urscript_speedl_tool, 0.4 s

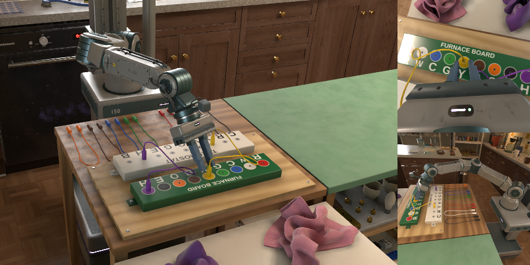R 54 702 1091, 40 82 -40, -72 0 -69, 22. Base. Camera 770, 2 49 87, 100 -5 0

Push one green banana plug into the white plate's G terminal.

speedl(in_tool([-0.044, -0.006, -0.181, 0.00, -0.21, 0.06]), a=5)
rq_move(204)
set_base([0.000, 0.000, 0.000])
